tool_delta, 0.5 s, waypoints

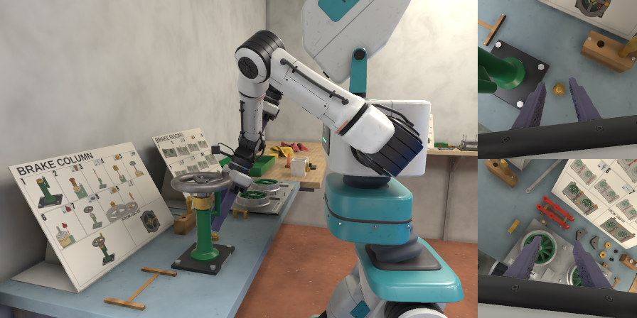R 37 160 1183, -41 91 11, -14 -18 97, 60. L -76 348 893, -43 89 -14, -32 0 95, 44. Camera 1219, 0 18 98, 100 1 0

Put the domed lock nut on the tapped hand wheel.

R501500500 L485501528499500500460
